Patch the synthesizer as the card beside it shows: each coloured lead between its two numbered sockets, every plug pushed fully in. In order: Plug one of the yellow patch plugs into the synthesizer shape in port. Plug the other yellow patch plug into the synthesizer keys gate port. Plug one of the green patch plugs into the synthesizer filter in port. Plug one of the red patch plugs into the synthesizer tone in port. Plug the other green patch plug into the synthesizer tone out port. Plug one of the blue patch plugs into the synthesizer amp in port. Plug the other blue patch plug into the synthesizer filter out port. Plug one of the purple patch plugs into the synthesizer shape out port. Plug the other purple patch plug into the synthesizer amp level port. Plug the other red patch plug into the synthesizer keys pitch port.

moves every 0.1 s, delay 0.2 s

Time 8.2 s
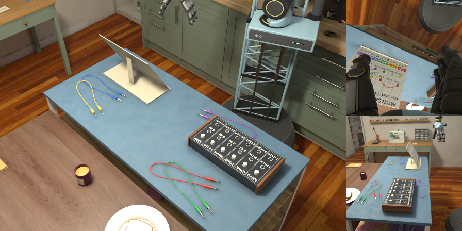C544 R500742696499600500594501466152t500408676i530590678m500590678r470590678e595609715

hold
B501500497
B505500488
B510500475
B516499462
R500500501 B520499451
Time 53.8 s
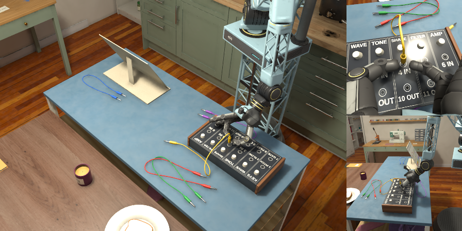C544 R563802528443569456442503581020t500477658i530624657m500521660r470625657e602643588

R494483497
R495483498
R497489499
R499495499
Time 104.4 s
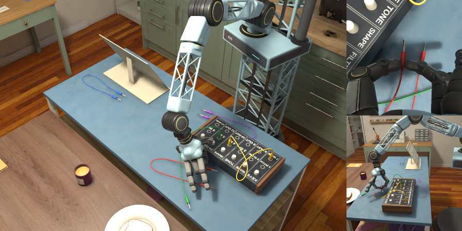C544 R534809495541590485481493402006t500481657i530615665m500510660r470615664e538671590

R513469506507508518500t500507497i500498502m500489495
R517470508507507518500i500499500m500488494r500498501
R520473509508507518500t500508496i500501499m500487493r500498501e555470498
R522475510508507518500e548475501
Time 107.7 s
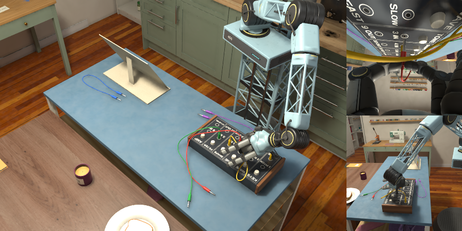C544 R572794517441565549436500423005t500482658i530622659m500510661r470621660e623673569

hold
R501501500501500499500
R501502499
R500503499501500499500
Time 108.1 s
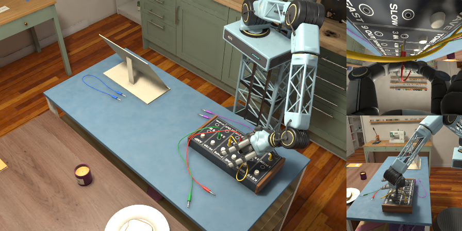C544 R572794517442565549436501423005t500482658i530626655m500510661r470626655e623673569

R500503500
R500503501
R500503501
R500503500
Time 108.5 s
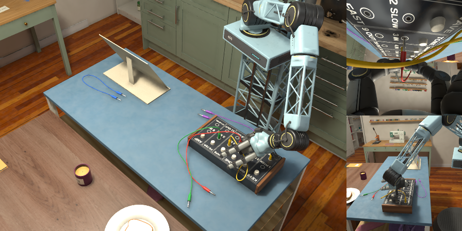C544 R573795516442565549436502423005t500482658i530626655m500510661r470626655e622674568

R500503500
R501503499
R503502498
R503502498
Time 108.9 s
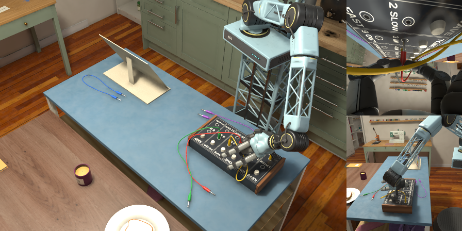C544 R573797516442565549436502423005t500482658i530626655m500510661r470626655e623675568

R503502498
R501503499
R501504500
R500506501
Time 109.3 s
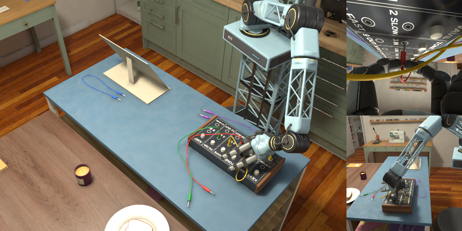C544 R574798515442565549436502423005t500482658i530626655m500510661r470626655e623676567

R500506500
R500507500
R500507501
R500505501
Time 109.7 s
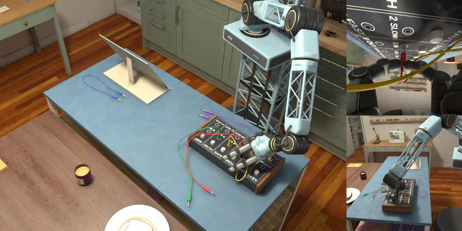C544 R574800515442565549436502423005t500482659i530626655m500510660r470626655e623678567

hold
hold
hold
hold
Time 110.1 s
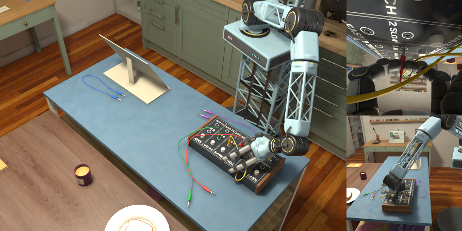C544 R574801515442565549436502423005t500482659i530626655m500510660r470626655e623679566

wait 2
Rt500503499i500499502m500504500r500499502
Rt500500499m500509500
R500500501t500495499m500514500
Rm500510500r500499501
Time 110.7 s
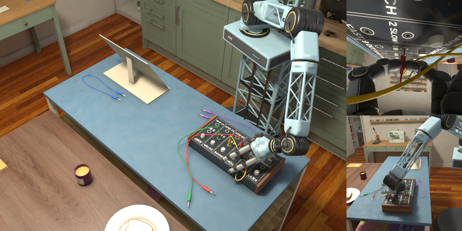C544 R574801515442565549436502423007t500483658i530626656m500513660r470626656e623679566

Rm500504500
Rm500499500
hold
R500499501
R500498501
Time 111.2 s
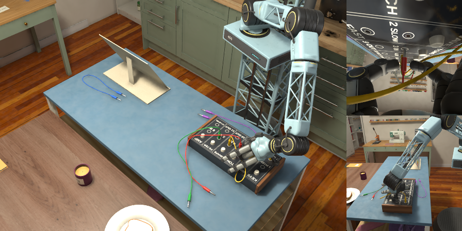C544 R574801515442565549436502423020t500477657i530625657m500521660r470625657e623679566

R498493503499500499500
R496488505498500498500
R496486505498500497500
R497489504498500497500
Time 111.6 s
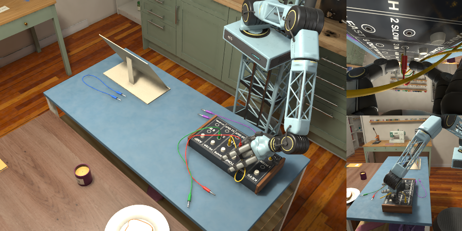C544 R573799516443566549437502423020t500477657i530625657m500520660r470625657e622675568

R499494502
hold
hold
hold
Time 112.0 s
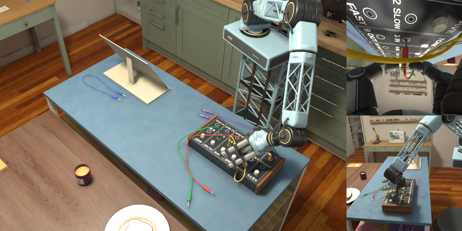C544 R573796518445569547437502423020t500477657i530625657m500520660r470625657e621671570

R497499499t500502500m500499500
R495498498t500505500m500496500
R495498499
R498499500t500504500m500496500
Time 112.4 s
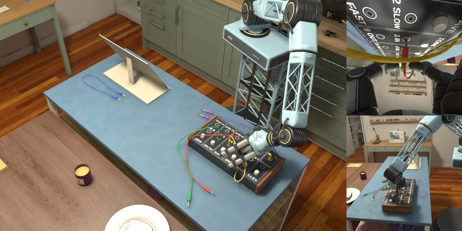C544 R572795517445569547437502423015t500480657i530625657m500518660r470625657e621671570

Rt500503500m500496500
Rt500503500m500496500
R501501500t500503500m500496500
R503501500t500504500m500496500
